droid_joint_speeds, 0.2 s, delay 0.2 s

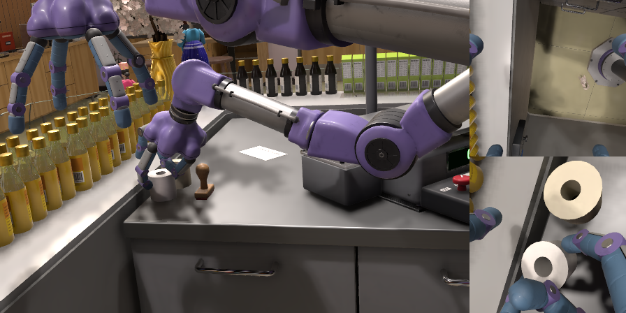R joints 46 7 63 25 -94 -136, 850 -382 53, 51 -18 -84, -79 29 -54, 40, tips 0 -85 179, 37 0 181, 0 -26 113, -37 0 181. L joints 91 -23 20 58 -144 144, 736 -37 293, 0 0 -100, -44 -90 0, 195, tips 0 110 179, 110 0 179, 0 -110 179, -110 0 179. Camera 164 636 451, 42 -86 -29, -91 -42 -8

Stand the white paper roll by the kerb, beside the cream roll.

[0.00, 0.00, 0.00, 0.00, 0.00, 0.00, 0.80, 0.000, 0.000, 0.000, 0.059, 0.002, 0.015, 0.000, 0.000, 0.000, -0.058, -0.001, 0.012, -0.01, 0.00, 0.01, 0.01, -0.01, 0.01, 0.00, 0.000, 0.000, 0.000, 0.000, 0.000, 0.000, 0.000, 0.000, 0.000, 0.000, 0.000, 0.000]
